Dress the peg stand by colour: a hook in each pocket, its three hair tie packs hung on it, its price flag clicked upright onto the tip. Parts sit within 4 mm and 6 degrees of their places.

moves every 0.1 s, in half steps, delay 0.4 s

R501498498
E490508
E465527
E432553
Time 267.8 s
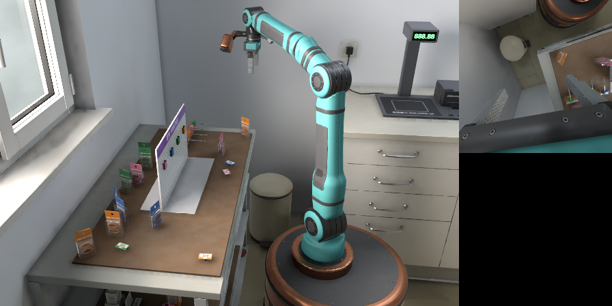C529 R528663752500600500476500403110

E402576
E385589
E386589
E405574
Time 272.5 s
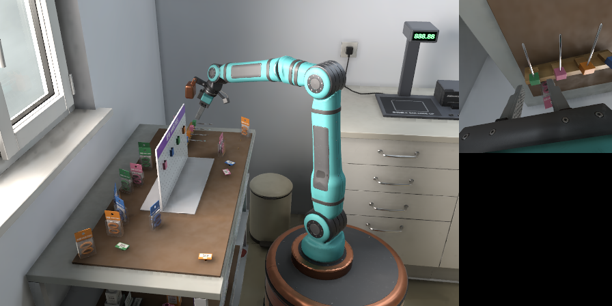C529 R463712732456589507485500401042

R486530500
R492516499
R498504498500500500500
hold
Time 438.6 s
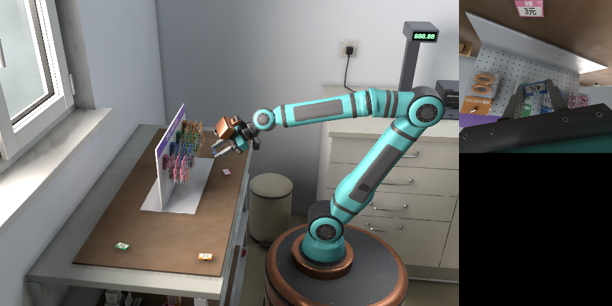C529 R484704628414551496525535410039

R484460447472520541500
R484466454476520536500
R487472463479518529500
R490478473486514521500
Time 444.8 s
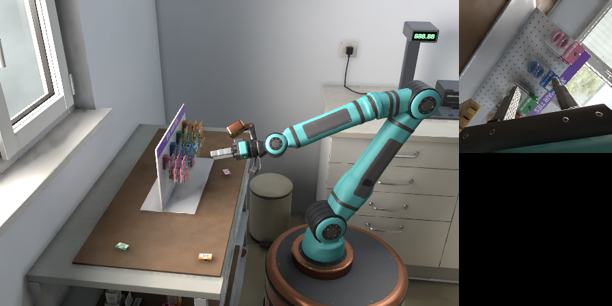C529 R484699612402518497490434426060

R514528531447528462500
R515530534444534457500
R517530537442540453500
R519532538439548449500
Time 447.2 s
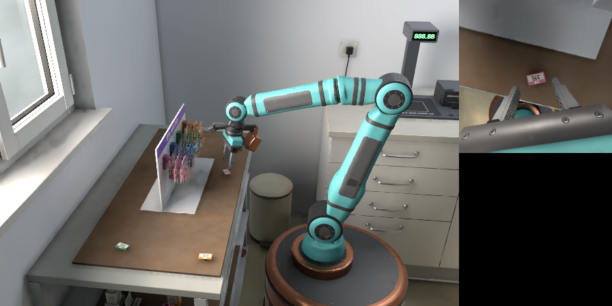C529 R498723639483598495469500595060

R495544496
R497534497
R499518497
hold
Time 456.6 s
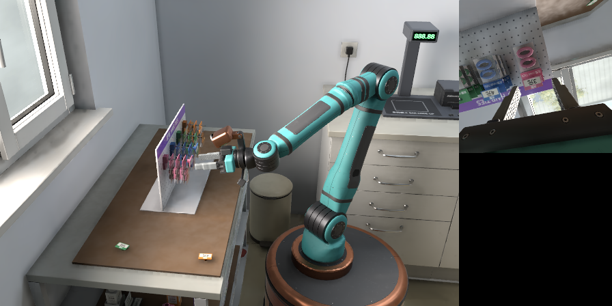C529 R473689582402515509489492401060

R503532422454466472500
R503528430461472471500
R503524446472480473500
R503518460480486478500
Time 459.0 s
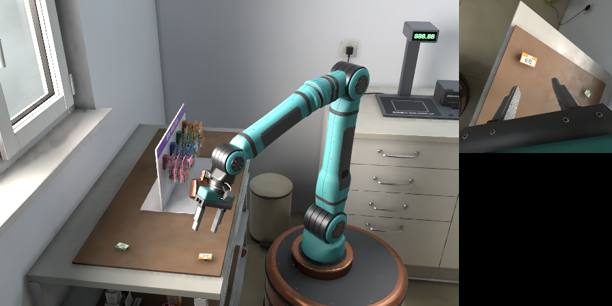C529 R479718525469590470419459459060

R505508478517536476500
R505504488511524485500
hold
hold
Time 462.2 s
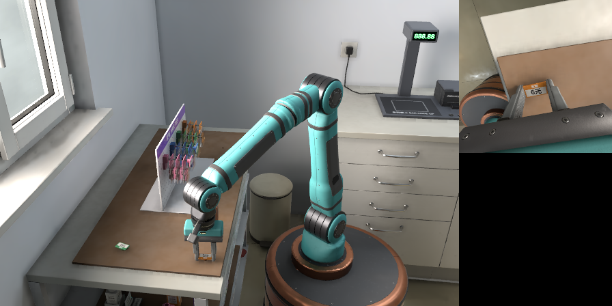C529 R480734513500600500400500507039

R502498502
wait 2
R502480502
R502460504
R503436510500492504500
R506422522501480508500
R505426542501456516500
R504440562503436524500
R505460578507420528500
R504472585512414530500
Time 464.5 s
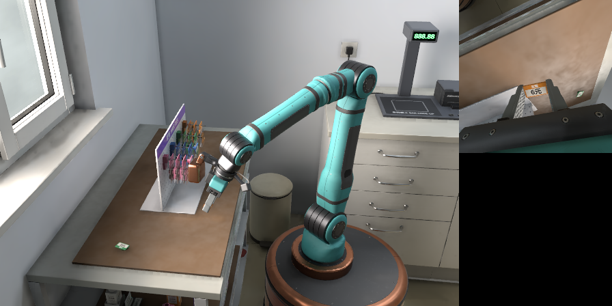C529 R481714555457590499480489403039

R502482599556430524500
R502480599559432524500
R503478597564434525500
R504478595567438526500
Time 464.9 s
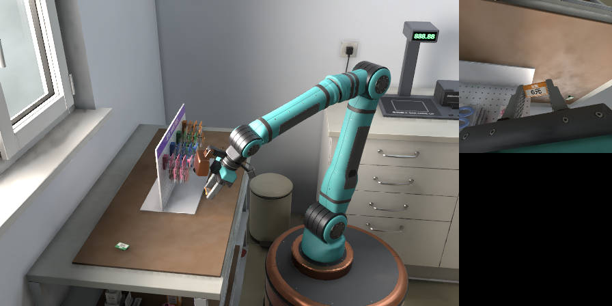C529 R481712572445583500525517404039

R505476593570442525500
R505476593572444525500
R506474594574448524500
R507472592575452525500
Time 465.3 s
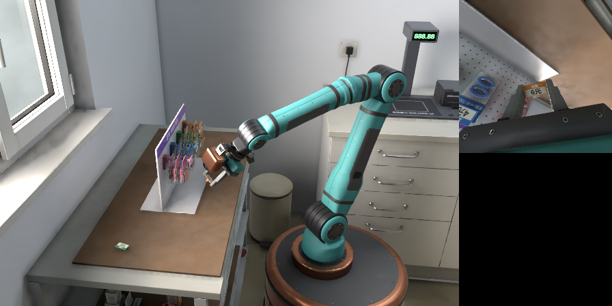C529 R480709589433574501554550433039

R507472590578456525500
R507470590580458525500
R506470587582462525500
R506468586583466525500
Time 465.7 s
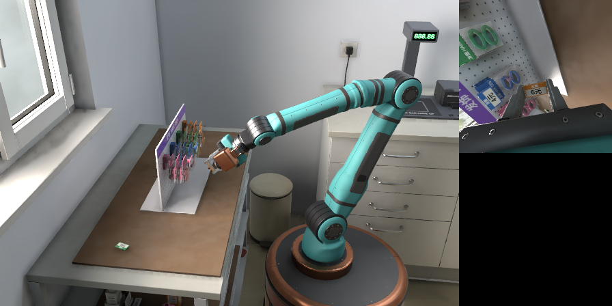C529 R481705605421562504560578480039

R507472581580474524500
R506472577576480523500
R503474574574482521500
R503470579578484522500
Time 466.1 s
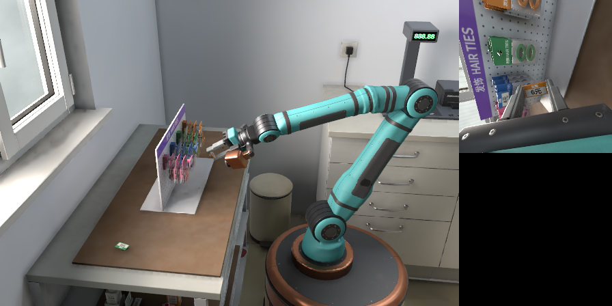C529 R482701621412546507546583532039

R504470582580488525500
R504468584581492526500
R504468579578496525500
R503474571567500522500
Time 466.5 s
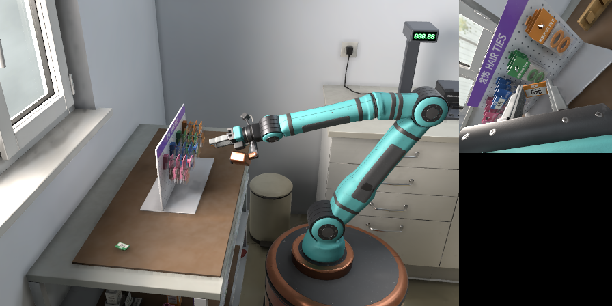C529 R482696633405529511528563572039

R503480554554500518500
R502484538538502512500
R501490524523502509500
hold
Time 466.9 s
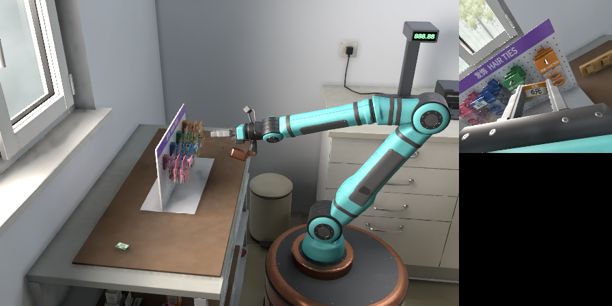C529 R483692647401510513515526595039

R501498506504500501500
hold
hold
hold
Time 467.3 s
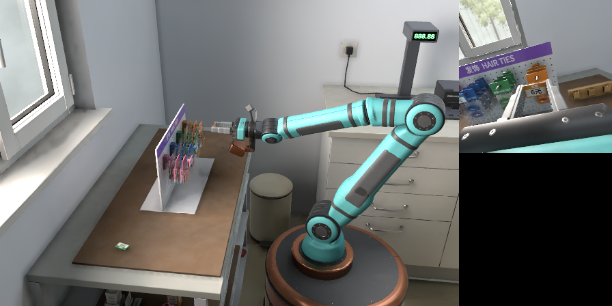C529 R483689654401497515515502599039

hold
hold
R500500498
hold
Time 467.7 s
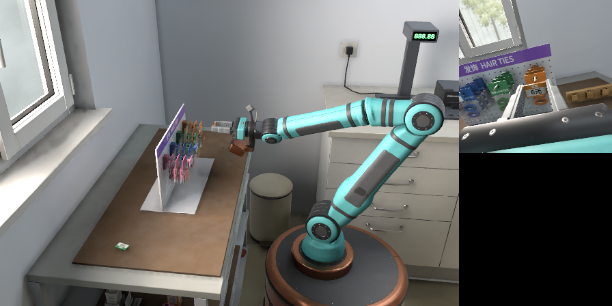C529 R483689655401496515515500599039

R500500498
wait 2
R490498501
R480496503
R476496504
R478496503
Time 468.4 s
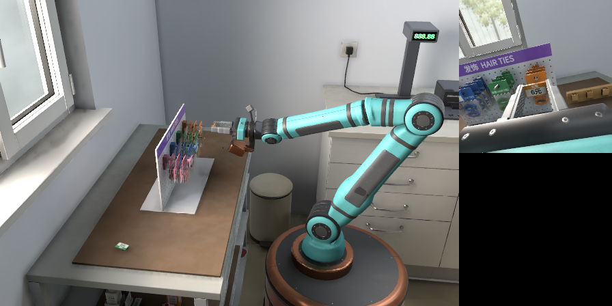C529 R483689655401496515515500599039

R480498503
R480498503
R478498503
R478496503
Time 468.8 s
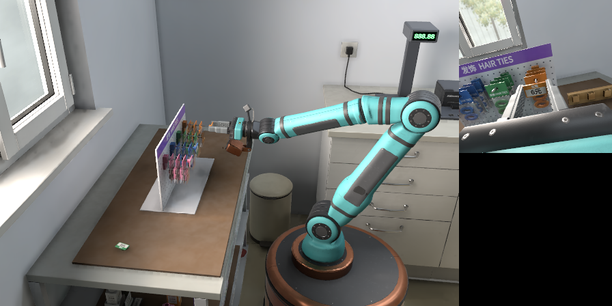C529 R480689655401497515515500599039

R479498505
R480498503
R486498502
hold
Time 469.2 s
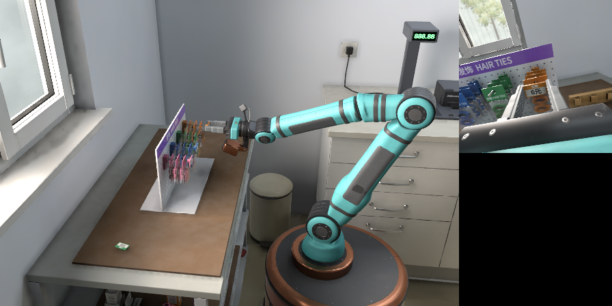C529 R476689656401496515515500599039

R494500501
R498500500
R502500500
R506500499
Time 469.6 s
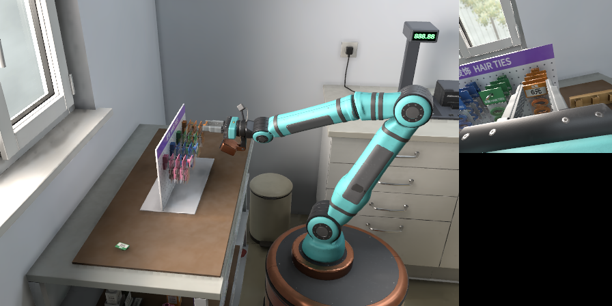C529 R474688656401497515515500599039

R506500499
hold
hold
R504498499500500500521
hold
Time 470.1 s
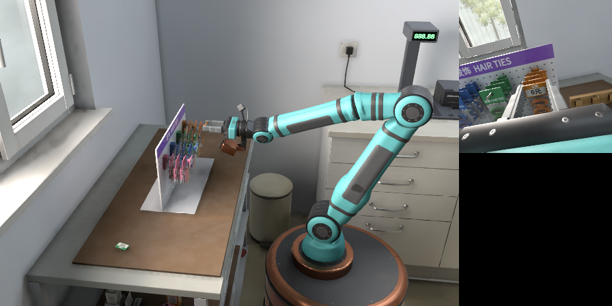C529 R475688656401497515515500599039

hold
hold
hold
hold
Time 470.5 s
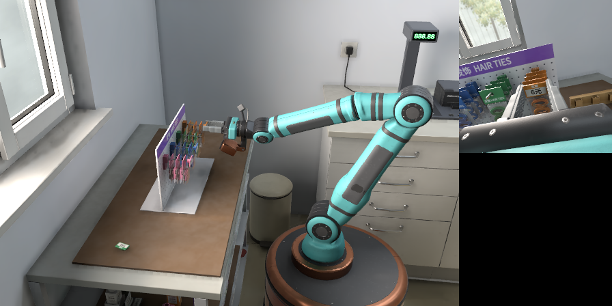C529 R475689656401496515515500599045

R516500498
R532500495
R550504483497498496500
R556508468495498491500
R548516439489498479500
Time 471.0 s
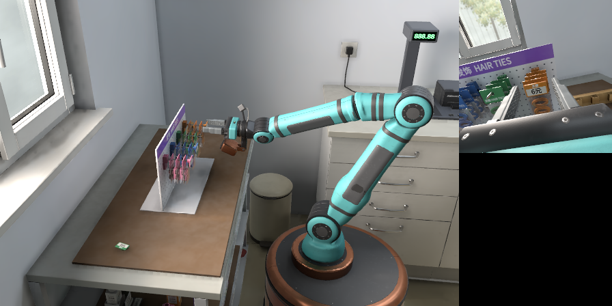C529 R475689656401496515515500599060

R533522417484498470500
R515526403481498464500
R500526399481496462500
R490526398479496463500
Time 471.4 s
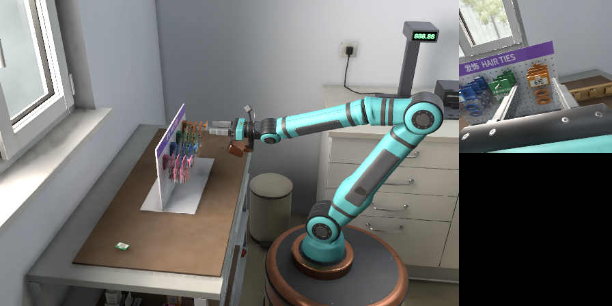C529 R483690652401500514514501599060

R484526397479498463500
R481526396479498465500
R478526390480500462500
R473526381478502461500
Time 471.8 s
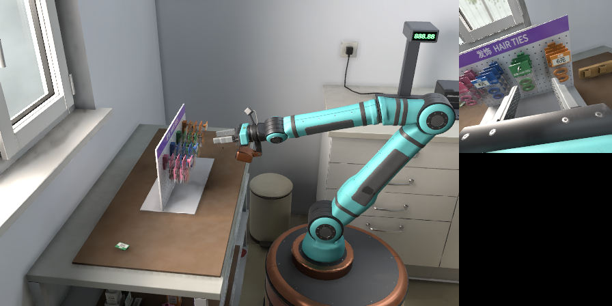C529 R486694637403521512514509599060

R469530373477504459500
R462532361476508456500
R457532352474512452500
R448532344473522449500
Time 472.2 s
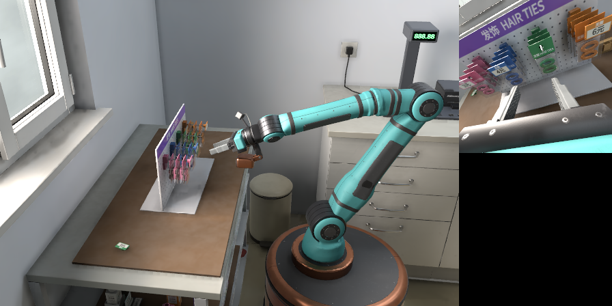C529 R483698620410542508517518597060

R441532342473530447500
R428530347474542450500
R419528356474550455500
R408526368474560460500
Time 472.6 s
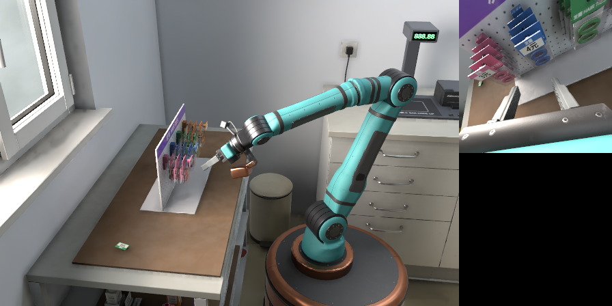C529 R477703597424565505529526592060

R399528380472568466500
R391530388471576469500
R387532396472580471500
R384532401470580474500
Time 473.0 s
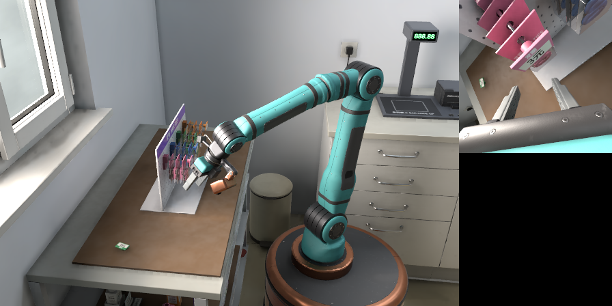C529 R465708572447584510558527577060

R384532407470582476500
R385532410470582477500
R388534411472582476500
R398530418476574478500
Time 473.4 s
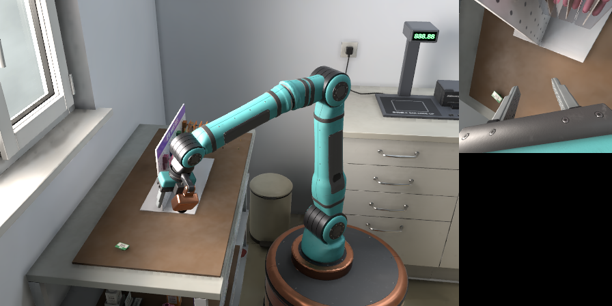C529 R449713555467593514586524545060

R412526429481564481500
R434516447485550486500
R455510463491536490500
R473504478494522494500
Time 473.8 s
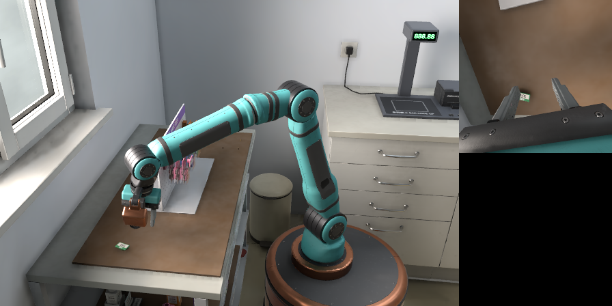C529 R429719539488599508599513495060

hold
hold
hold
hold
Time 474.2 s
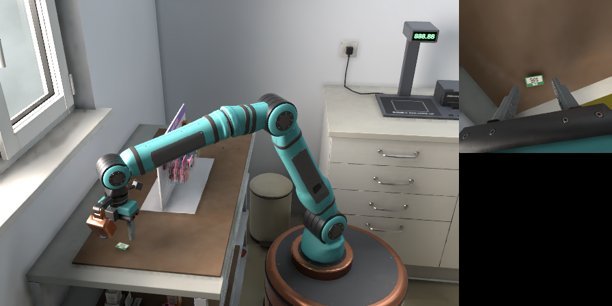C529 R415723527500600501592501460060

hold
hold
R504496503
hold
hold
R503496501
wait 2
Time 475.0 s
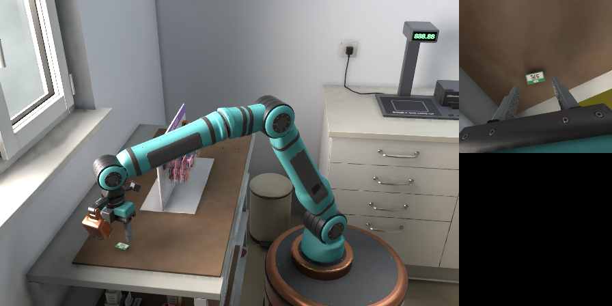C529 R414723527501600500591499458060

R504510503501500502500
R506526504
R506542504
R504548503
R504544503
R504534503
hold
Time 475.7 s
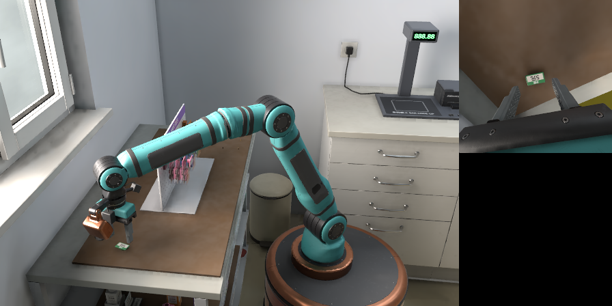C529 R414725527500600500591500458060

R503506501
hold
R501498502500500500460
R501496502500500500460
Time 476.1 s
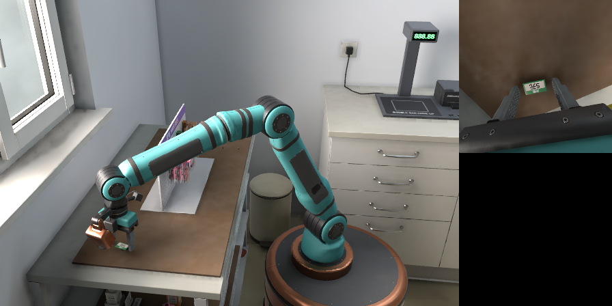C529 R414733527500600500591500458060

R501496502500500500460
R503496501500500500461
hold
hold
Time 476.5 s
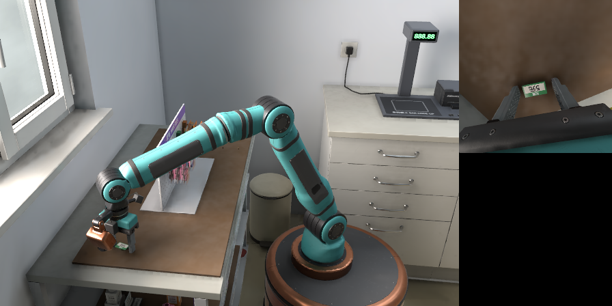C529 R415734527500600500591500458060

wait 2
R503482501
R503464501
R506438504499502503500
R515420508496504506500
R537416518489514514500
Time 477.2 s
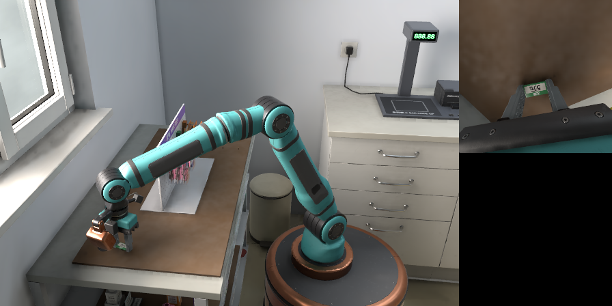C529 R415734527500600500591500458039

R561422530481522520500
R587438543474528529500
R604454552470530533500
R616466558468530536500
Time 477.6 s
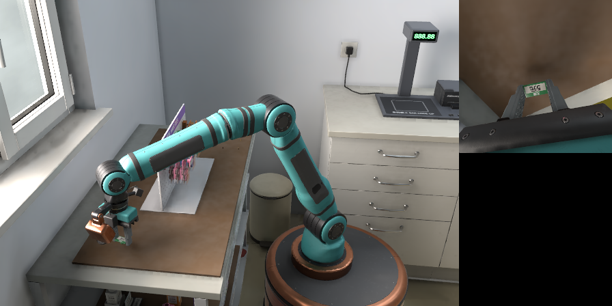C529 R415726527499600500590501457039

R622470562470530538500
R623474565471530537500
R624476568470528536500
R618478576468528536500
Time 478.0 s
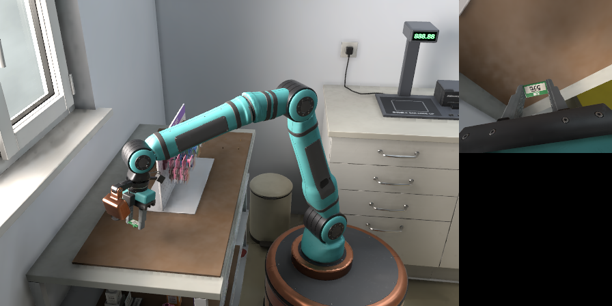C529 R427715534484598488582507444039

R614478584464528535500
R606478595463530534500
R597476606463532534500
R582474616465532536500
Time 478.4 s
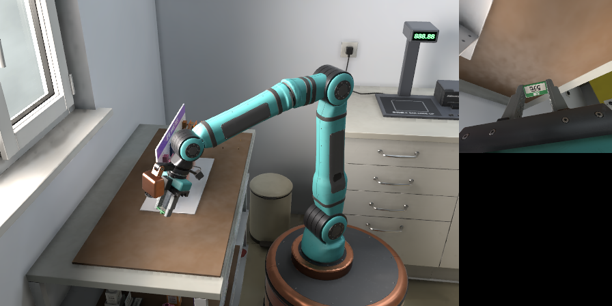C529 R448711544460588476569512428039

R569472628468532536500
R552472637473534540500
R541470643478536540500
R532466649483538545500
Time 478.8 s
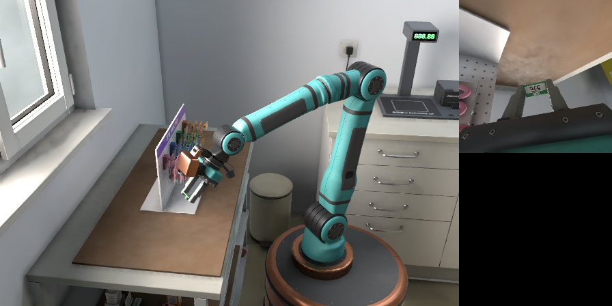C529 R466707559438571467553507416039

R523462653487540546500
R515456663491544550500
R510452673496548552500
R505452665497548552500
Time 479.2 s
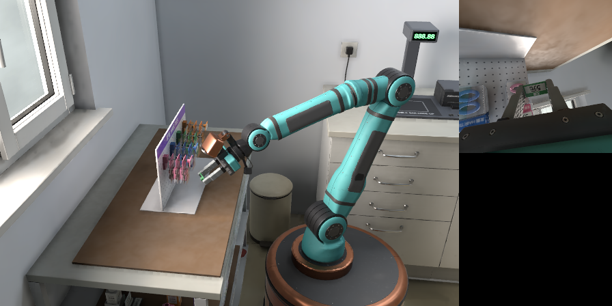C529 R475704579420552469537502407039

R502456649501544546500
R500464614501536536500
R498474580503526526500
R497484544501516514500
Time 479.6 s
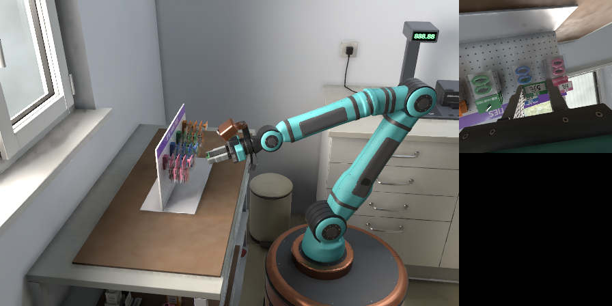C529 R480696608403522489511500401039

hold
hold
hold
hold
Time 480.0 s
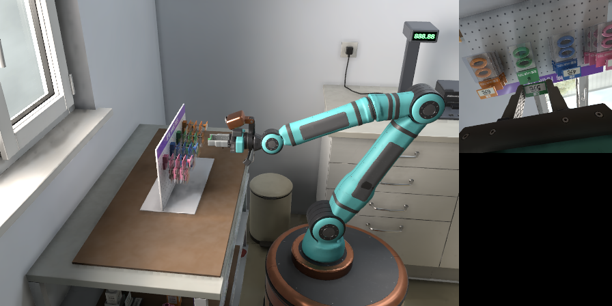C529 R480690629401499511489500401039

hold
hold
R498500498
hold
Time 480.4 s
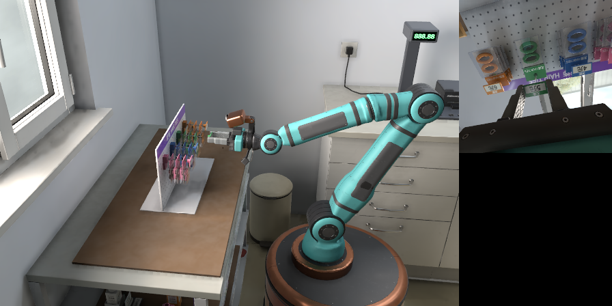C529 R480689631401496514486500401039

R498500498
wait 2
R490500501
R480500503
R474500504
R476500503
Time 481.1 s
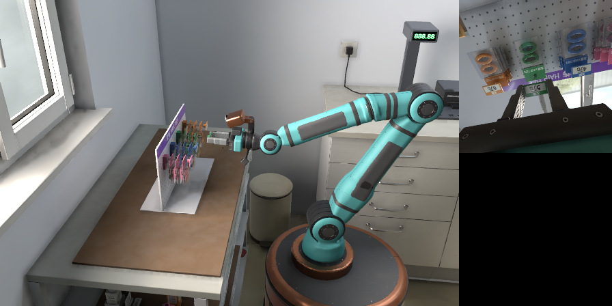C529 R480689631401496514486500401039

R480498503
R480498503
R478498503
R478498503
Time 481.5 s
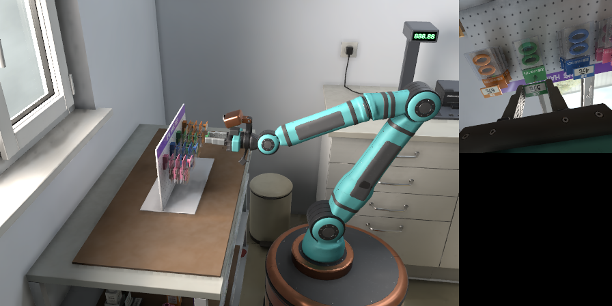C529 R477689632401496514486500401039

R478496503
R480496503
R486498502
hold
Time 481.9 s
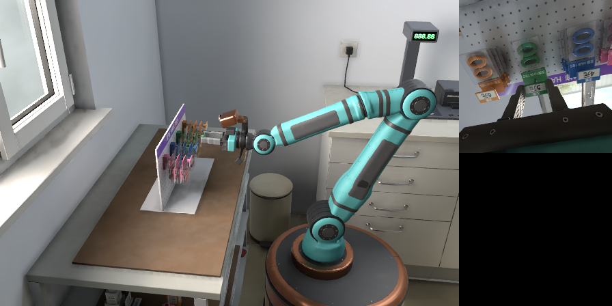C529 R474689632401496514486500401039

R494500499
R498500498
R504500497
R506500497
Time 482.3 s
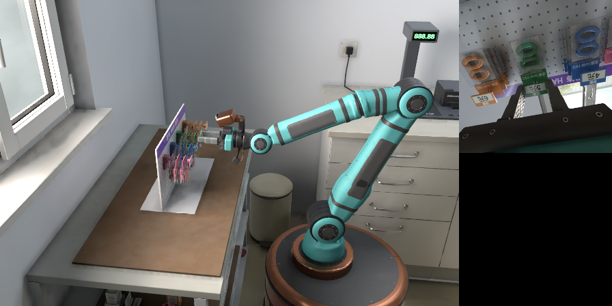C529 R471689633401497514486500401039

R506500499
R506500499
hold
hold
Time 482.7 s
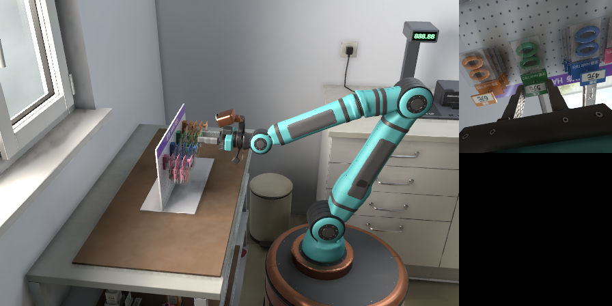C529 R471689632401497514485500401039

R506498499500500500521
hold
hold
hold
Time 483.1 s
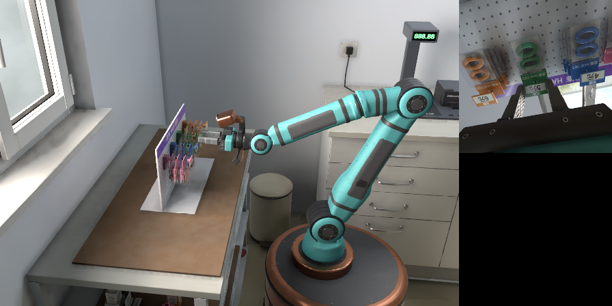C529 R471689632401496514486500401039

hold
hold
hold
hold
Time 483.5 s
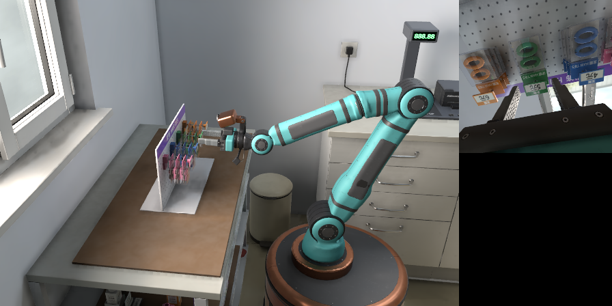C529 R472689632401496514486500401060

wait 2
R516498498
R536496495
R565486490
R587476487
R593470486
R587470487
R565476490
